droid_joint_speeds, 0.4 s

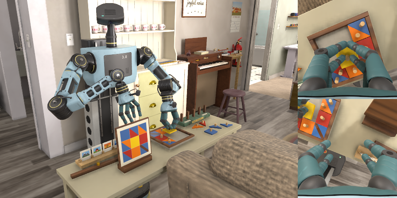R joints 34 43 -40 136 49 -103 131, 407 -136 934, 33 14 -93, 38 -93 0, 69, tips 19 -43 131, 19 43 131, -19 43 131, -19 -43 131. L joints 39 23 -52 106 -146 93 -57, 492 53 856, 33 -14 -93, -39 -92 -1, 0, tips 19 6 130, 19 -7 130, -19 -11 132, -19 13 132. Torso joints 679. Base. Camera 1298 -841 1407, -70 64 -31, 68 74 0

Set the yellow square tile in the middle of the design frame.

[0.00, 0.00, 0.00, 0.00, 0.00, 0.00, 0.00, 0.38, 0.000, 0.000, 0.000, 0.000, 0.000, 0.000, 0.000, 0.000, 0.000, 0.000, 0.000, 0.000, -0.08, 0.03, -0.02, -0.06, -0.03, -0.15, 0.00, 1.00, 0.000, 0.000, 0.000, 0.000, 0.000, 0.000, 0.000, 0.000, 0.000, 0.000, 0.000, 0.000, 0.000, 0.000, 0.000, 0.000]
